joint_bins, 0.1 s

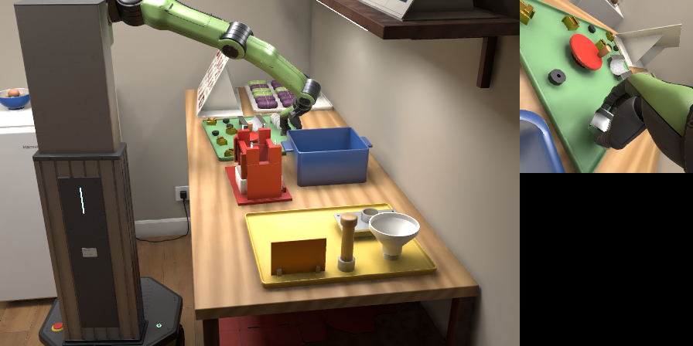R joints -53 69 37 66 29, 120 -679 56, 22 -21 -95, 78 62 5, 35, tips 15 22 124, 24 72 125, 6 72 125, -10 40 60. Torso joints 827. Base. Camera -1806 -534 763, 91 -1 -40, -2 -100 -1

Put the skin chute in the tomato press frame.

130 132 117 146 134 53 128 128 128 128 128 128 128 128 128 128 129 127 128 128 128 128
